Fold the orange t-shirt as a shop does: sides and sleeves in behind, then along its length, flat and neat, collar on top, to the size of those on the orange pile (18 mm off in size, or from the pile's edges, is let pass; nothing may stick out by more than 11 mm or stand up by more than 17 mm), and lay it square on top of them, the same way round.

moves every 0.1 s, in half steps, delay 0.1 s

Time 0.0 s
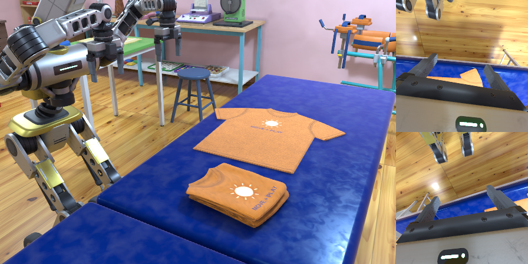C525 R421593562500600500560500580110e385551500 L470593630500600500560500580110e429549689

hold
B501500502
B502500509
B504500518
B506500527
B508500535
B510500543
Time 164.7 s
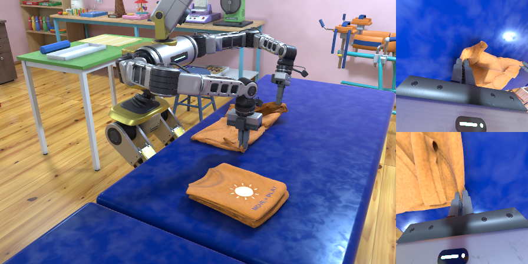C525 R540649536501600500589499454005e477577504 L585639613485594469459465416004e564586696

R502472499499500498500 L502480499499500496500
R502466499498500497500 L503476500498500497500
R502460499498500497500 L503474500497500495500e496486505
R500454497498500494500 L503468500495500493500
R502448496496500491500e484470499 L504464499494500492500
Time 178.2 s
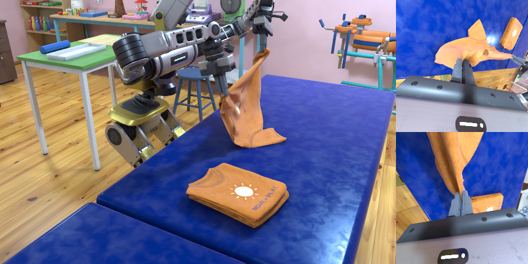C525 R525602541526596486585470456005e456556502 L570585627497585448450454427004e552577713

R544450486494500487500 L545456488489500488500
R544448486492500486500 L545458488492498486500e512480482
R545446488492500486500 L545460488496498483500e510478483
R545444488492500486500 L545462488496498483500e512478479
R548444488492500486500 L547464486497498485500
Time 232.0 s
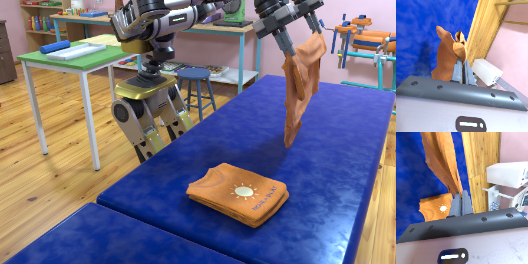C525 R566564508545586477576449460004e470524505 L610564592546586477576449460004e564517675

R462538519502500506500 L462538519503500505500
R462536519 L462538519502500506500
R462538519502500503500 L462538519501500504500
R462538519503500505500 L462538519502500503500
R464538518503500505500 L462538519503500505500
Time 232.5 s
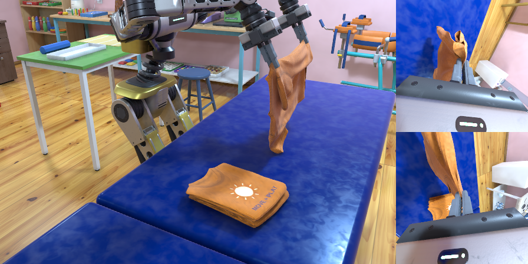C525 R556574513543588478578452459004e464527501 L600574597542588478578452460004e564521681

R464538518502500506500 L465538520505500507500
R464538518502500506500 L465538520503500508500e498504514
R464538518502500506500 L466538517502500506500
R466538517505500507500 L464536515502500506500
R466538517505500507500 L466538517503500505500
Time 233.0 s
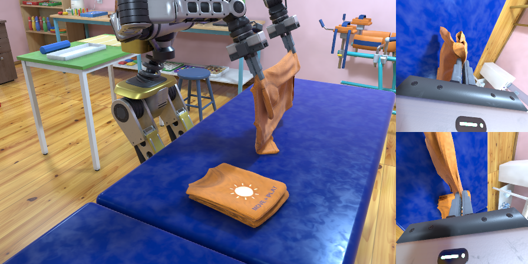C525 R546584518538590480580457458004e460530499 L590585602538590480580457458004e564523684

R467536516503500505500 L468536518503500505500
R472530515501500504500e490502497 L472530515503500505500
R476524512501500504500 L476526512
R483518510502500503500 L483520510502500503500
R487514506 L487514506
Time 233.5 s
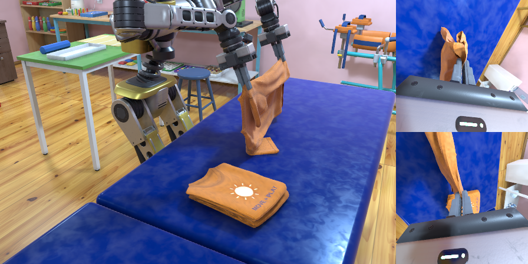C525 R539592522534592482582462457004e457532498 L583593606534592483582461457004e564525686

R492508503501500502500 L493506505
L497502502
hold
hold
hold
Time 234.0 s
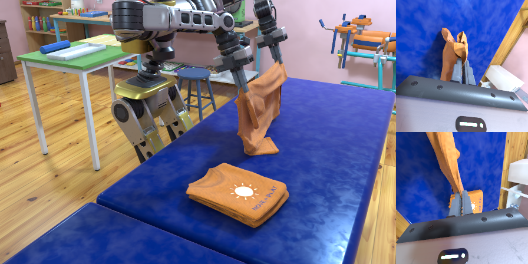C525 R537594522533593483582463457004e457533497 L582594607534593483582462457004e564526686

hold
hold
hold
hold
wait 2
R497504502 L497506502500500503500
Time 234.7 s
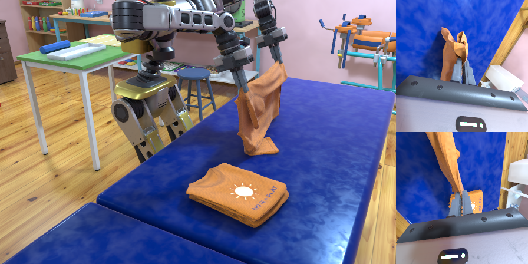C525 R537594522533593483582463457004e457533497 L582594607534593483582462457004e564526686

R491512504501500502500 L491512504
R484520509 L484518509501500502500
R478524511502500503500 L478522511502500503500
R473530514502500506500 L473530514503500505500
R467534516502500506500 L470536516503500505500e501506502
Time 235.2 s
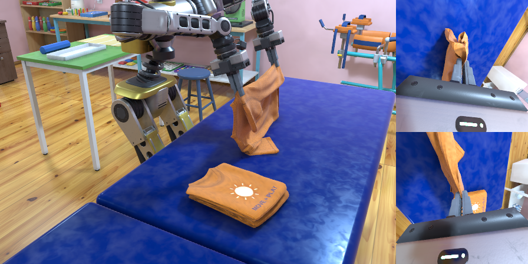C525 R533599525531594484583465456004e456535497 L577599609531594484583465456004e565528687

R466538517503500505500 L465540520502498506506e501508502
R464540518503500505500 L464538518502500506500e502514503
R462542519503500508500 L462540519503500508500e505528504
R462542519503500508500 L464542518505500507500e508534504
R464540518503500505500 L464540518503500505500
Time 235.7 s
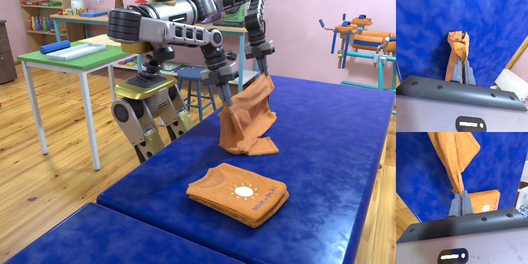C525 R523610530526596487585471456004e453539495 L568610614526596487585471456004e566533688

R464540518503500505500 L464540518502500506500
R462540519503500508500 L462540519502500506500
R464540518503500508500 L462542519505500507500
R464542518503500505500 L462542519503500505500e506530501
R462542519503500505500 L464542518502500506500e502542503
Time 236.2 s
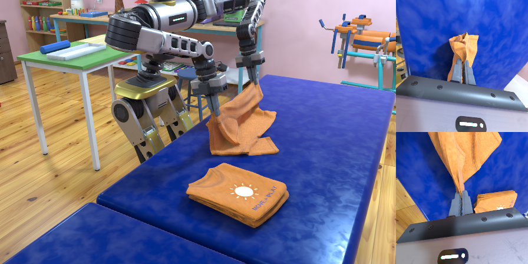C525 R514621535521597490586477455004e452544495 L558621620521597490586477455004e567540688

R462542519 L464540518502500506500
R464542518501500504500e502518499 L464540518
R464542518503500505500e502516499 L462542519502500503500e502536499
R462540519503498505500 L462542519503500505500
R462540519503500505500e499514498 L464540518502500506500e498540504
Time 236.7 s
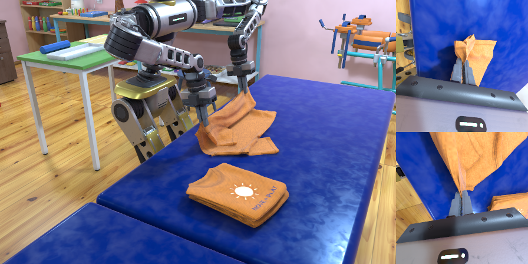C525 R504632540517598492587481455004e452549494 L548632625517598492587481455004e568549688

R466538517501500504500e501522502 L466538517501500504500e498534504
R468536518 L468536518e495540503
R470534516500500500500 L468534518e493542507
R470532514500500497500e487534499 L472532515500500497500e492544506
R475526513498500494500e478540501 L475526513497500495500e494530499
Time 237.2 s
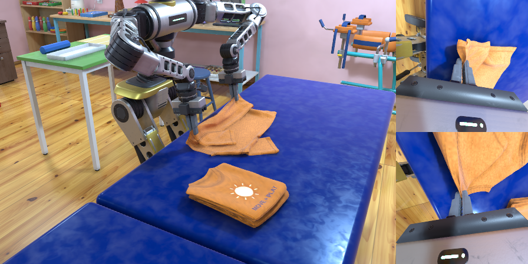C525 R495642545516598492587482455004e451556494 L540642629516598492587482455004e566560690

R478524511497500495500 L478524511497500495500e494528499
R484520509497500495500 L481520508497500495500e493528505
R487514506 L487514506e491526504
R491508504500500497500 L493508505500500497500e493520507
R495504503 L497504502e495512503
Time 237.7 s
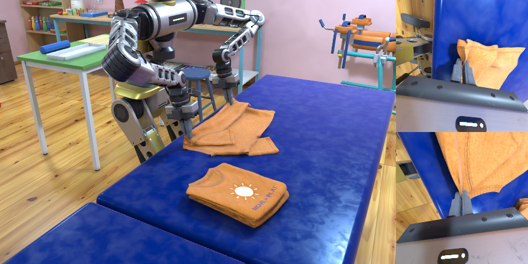C525 R491646547520598490587478455004e448562495 L535646631520598490586478455004e565567691

R498502501 Le498504501
hold
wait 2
R500500500498500501524 L500500500500500500523
hold
R500500500500500500500
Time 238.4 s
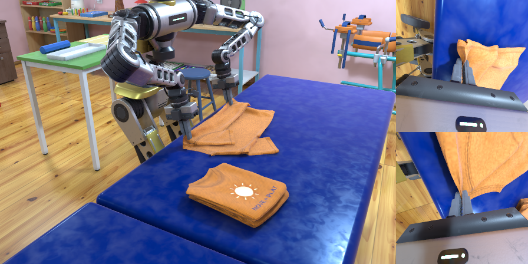C525 R491646547520597490587478455028e449563495 L535647631520597490586478455024e565567691

hold
hold
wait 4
R500498500501500502500 L500498500
R498494501502500503500 L498494501501500504500
R498490501503500505500 L498490501502500506500
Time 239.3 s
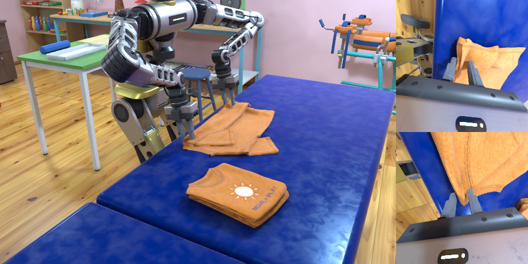C525 R491646547519598491587479455028e448562495 L535646631520598490586478455027e565567691

R500488500503500508500 L498488501503500508500
R500486500503500508500 L498486501506500508500
R500482500504500509500 L500484500506500508500
R498478501505500511500 L500478500505500511500
R503474500505500511500 L500472500506500513500
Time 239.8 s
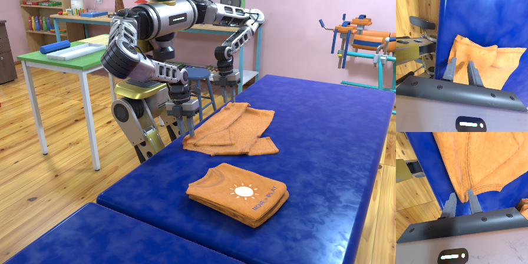C525 R491642547512599494588487454028e449558494 L535643632512599494588486454027e565563692

R509468499505500511500 L506468498505500511500
R518462497504500509500 L515464497503500508500
R531458495505500507500 L525460494502500506500
R540458494503500505500 L531456492503500505500
R546458492502500506500 L536456489505500507500
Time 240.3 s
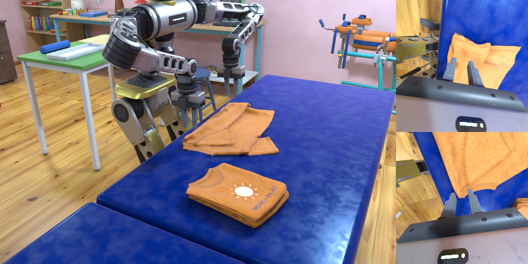C525 R496633546504600499589496454028e452552494 L539633631504600498589495454027e565555695

R549458490502500506500 L536458489503500508500e500468503
R550460491 L536460489
R549462490 L535464490501500502500
R549464490e525476507 L536464492
R551466489499500498500e526476509 L535466490
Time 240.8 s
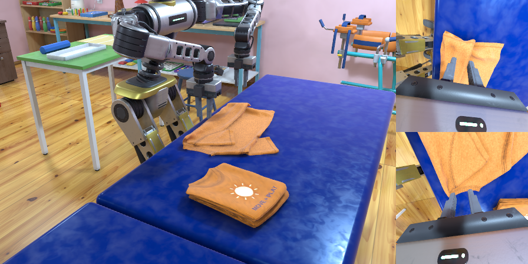C525 R508622544501600500589499454028e459546496 L548622628500600500589500454027e564549696

R552466490498500497500e526480509 L535466490
R554466489e527484510 L535466490
R557466487499500496500e524486510 L536466489
R557468487e525486511 L537468491
R557468487498500497500 L539468489
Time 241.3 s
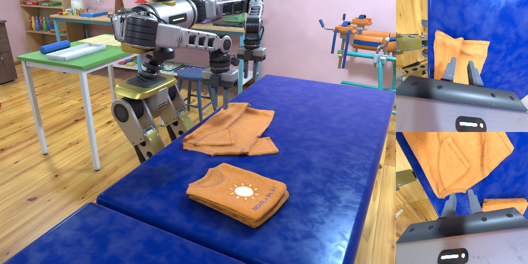C525 R523613541503600499589496454028e466541499 L558613625500600500589500454027e564545696

R560468487498500497500 L539468489
R561468486498500497500 L538468488
R563470485498500497500 L538470488
R566470485 L539472489
R566472485498500497500 L539472489
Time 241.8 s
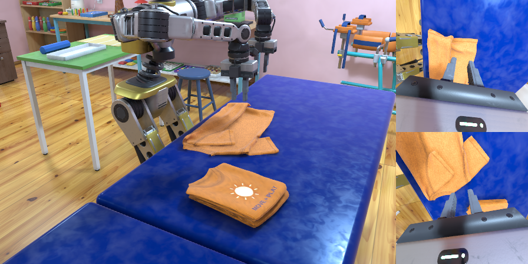C525 R539604537506600497589494454028e475538503 L568605622500600500589500454027e565542694

R566472485 L539472489
R563474485499500496500 L537476491e504484488
R557480487 L533480491
R551484489498500497500 L529482492
R543486492 L524484493
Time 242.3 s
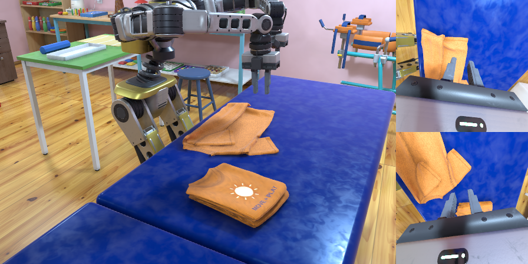C525 R555598533508600496588491454028e485537510 L577598619500600500589500454027e566539690

R536488492 L520488493
R527492493 L517492496
R518494494499500498500 L510494497
hold
L502500499
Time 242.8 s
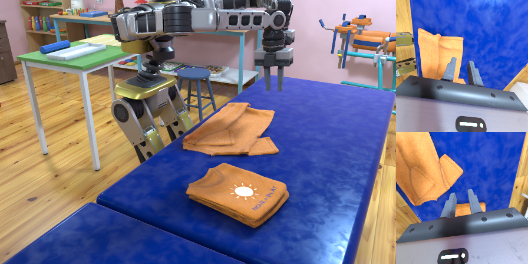C525 R563595531509599495588490454028e489537513 L582595618500600500589500454027e567539689

hold
hold
R500502500 L500502500
R500510500e500506500 L500510500e500508500
R500524500e500520500 L500522500e500522500
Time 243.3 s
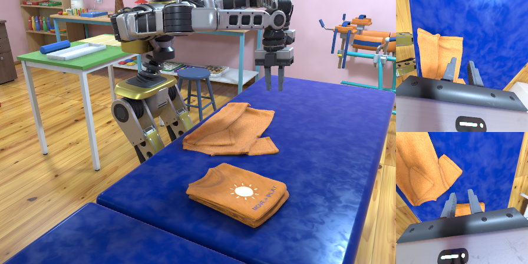C525 R563596531509599495588490454028e489537513 L582596618500600500589500454027e567539689

R500536500e500532500 L500536500e500534500
R500546500e500540500 L500546500e500540500
R500546500e500542500 L500546500e500542500
R501546502e500544500 L498544501e500544500
R501542502e500542500 L500542500e500542500
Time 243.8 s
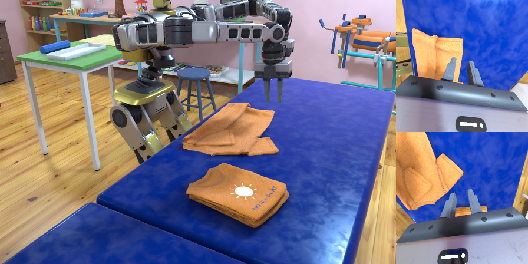C525 R563607531509599495588490454028e489548513 L582608618500600500589500454027e567550689

R500540500e499542498 L500542500e500540500
R500538500e499538498 L500538500e500538500
R500534500e499534498 L500532500e497534500
R500538500e500538500 L500536500e500538500
R500538500e499538498 L500538500e500538500
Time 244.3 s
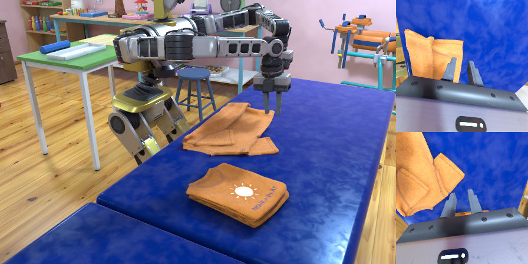C525 R563618531509599495588490454028e489558513 L582618618500600500589500454027e567560689

R500532500e499532498 L500534500e500534500
R500528500e498528501 L500530500e500530500
R500534500e498534501 L500534500e500534500
R500540500e500540500 L500538500e500538500
R500538500e499538498 L500536500e500538500
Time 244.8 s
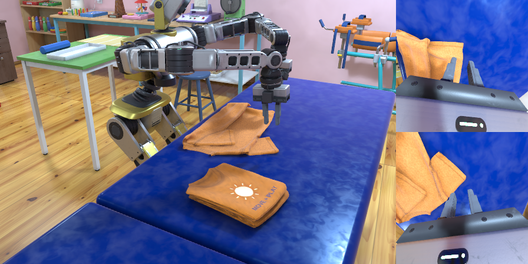C525 R563627531509599495588490454028e489568513 L582627618500600500589500454027e567569689

R500532500e499534498 L500534500e500534500
R500524500e498528501 L500526500e500528500
R500514500e498522501 L500516500e498522501
Re498510501 L500504500
R500500500
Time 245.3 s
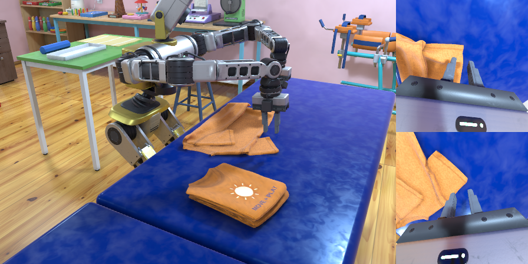C525 R563633531509599495588490454028e489574513 L582633618500600500589500454027e567576689

hold
hold
R502502499500500500505
R502506499 L498506501
R503512500501500502500 L497512502500498500500
R506520501502500503500 L497518502500496500500
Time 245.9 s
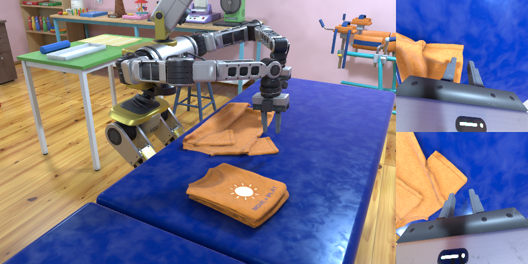C525 R563633531509599495588490454033e489575513 L582633618500600500589500454027e567576689

R506524501502500503500 L497524502500496500500
R506528501502500503500 L495526503500496500500
R508528501502500503500 L495528503500494500500
R508528501503500505500 L495528503500494500500
R507526500502500506500 L497528502500494500500
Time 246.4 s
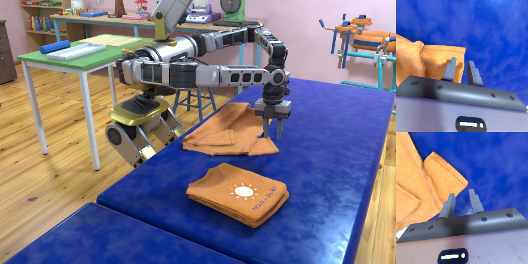C525 R565640531506600498589494454033e492579515 L580640619500600500591500458027e567579690

R506526501502500506500 L497524502500494500500
R506526501 L497524502
R504524502502500503500 L497524500500496500500
R503522500502500503500 L499524498500494500500
R503522500502500503500 L500522500
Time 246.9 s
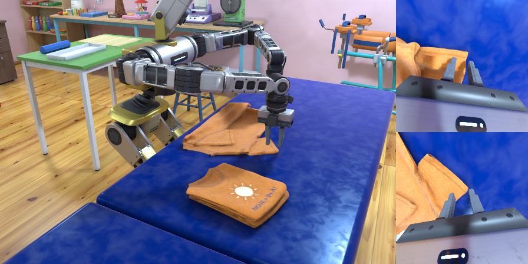C525 R566647531501600500589499454033e495583518 L580647619500600500593500462027e567582689

R501522502 L501522502
R500522500 L500520500
R500518500 L500518500
R500514500 L500514500
R500510500 L500510500
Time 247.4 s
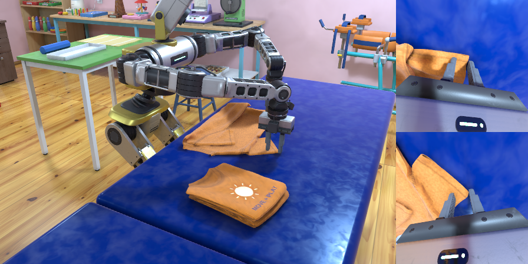C525 R566652531500600501589500454033e496586519 L580652619500600500593500463027e567584689

L500508500
hold
hold
R500508500500500500497 L500508500500500500497
L500508500500500500508
L500508500500500500497
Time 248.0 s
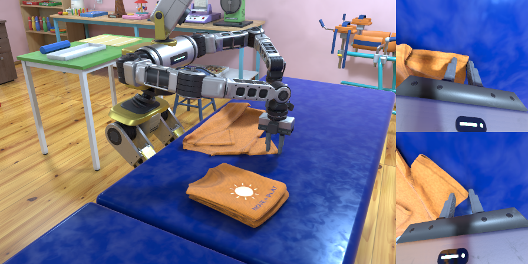C525 R566652531500600501589500454030e496586519 L580652619500600500593500463025e567584689

R499506498500500500497
L500508500500500500497
R502508499500500500497
L501508502500500500497
R500506500498500501497
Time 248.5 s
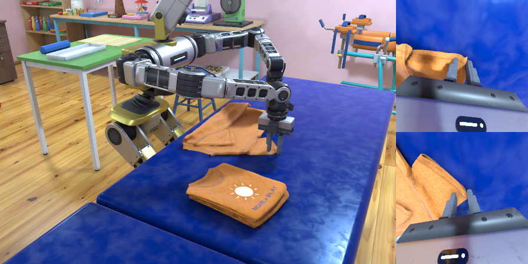C525 R566652531500600501589500454024e496586519 L580652619500600500593500463017e567584689

L500508500500500500497
R499508498500502500497
L500508500500500500497
R500506497500500500497
L501508502500500500497
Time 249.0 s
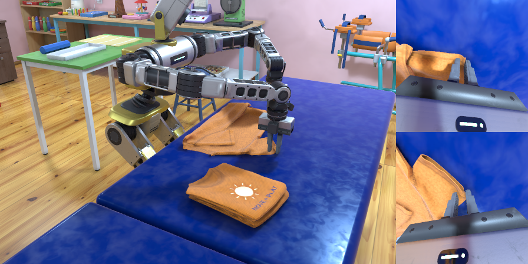C525 R566652531500600501589500454016e496586519 L580652619500600500593500463011e567584689

R500508500500500500497
L501508502500500500497
R500506500500500500497
hold
R500508497500500500497
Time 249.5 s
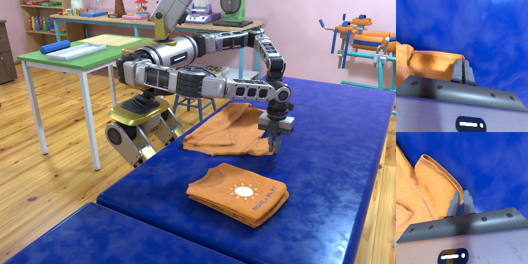C525 R566652531500600501589500454011e496586519 L580652619500600500593500463004e567584689

hold
R499506498500500500497 L500508500500500500508
hold
hold
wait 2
R500508500498500501508
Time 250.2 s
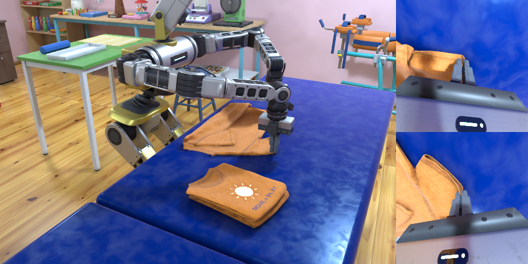C525 R566652531501600501589500454003e496586519 L580652619500600500593500463004e567584689

hold
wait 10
R500506497500500500506 L501506502500500500506
R502504496499500498500 L503504500
R507500495 L504500499
R508496494498500497500 L506498498500502500500
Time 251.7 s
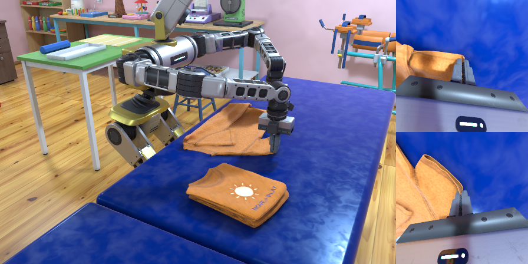C525 R567652531501600500589499454003e496586519 L580652619500600500593500463004e567584689

R510494493498500494500 L508494497
R510492493497500492500 L509492496500502500500e500490497
R511492492497500492500 L512492496500502500500e501488494
R516494491495500493500 L514494495500502500500
R517494490494500492500 L513496494500504500500
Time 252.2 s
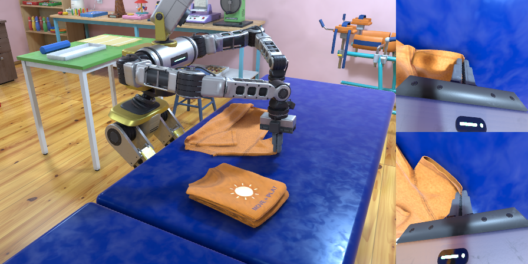C525 R570650529507600497588493454003e496585519 L583650618500600500592500461004e568582688

R519496492496500491500 L514496492500504500500
R519496489496500491500 L516496491500504500500
R522498487496500491500 L519496492
R524498488496500491500 L519498492500504500500
R521500488496500491500 L519500492
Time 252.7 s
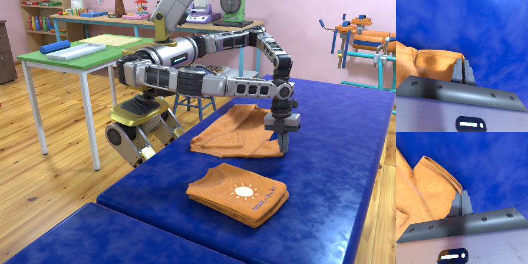C525 R575649526515599493587484454003e497585519 L587649616500600500591500458004e569582685

R517500490495500493500 L514500492500502500500
R513500494497500495500 L511500495500502500500
R508500497
L502500499
R500500500
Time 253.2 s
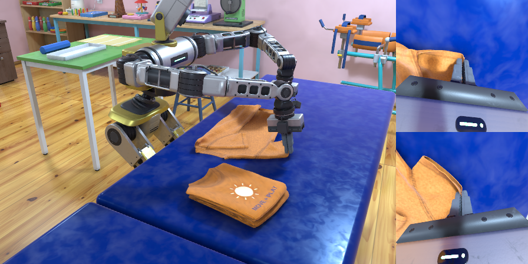C525 R578649524519598491587479455003e497585520 L590649615500600500590500457004e569582683

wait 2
R500494500
R498488501 L500498500
R497482502501500502500 L500496500500498500500
R494478502502500503500 L498496501
R492472503501500504500 L498494501500498500500
